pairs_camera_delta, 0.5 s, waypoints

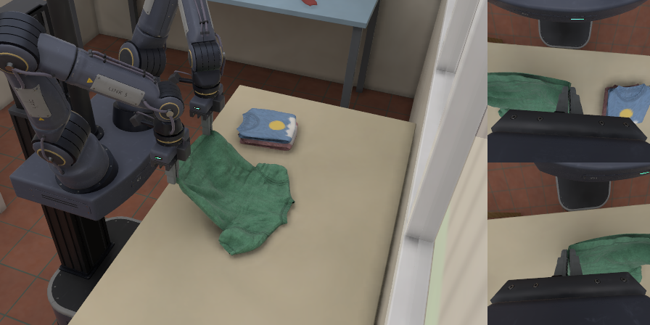R -172 36 1256, -3 75 66, 36 -61 71, 4. L -99 -90 1403, -3 75 66, 37 -61 70, 3. Base. Camera 996, 2 -76 -65

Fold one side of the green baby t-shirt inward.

R: position x=-38 y=+21 z=+43 rotation rx=+1.3 ry=-2.4 rz=+2.8 grip=+2 | L: position x=-37 y=+20 z=+44 rotation rx=+1.0 ry=-2.5 rz=+2.5 grip=-3
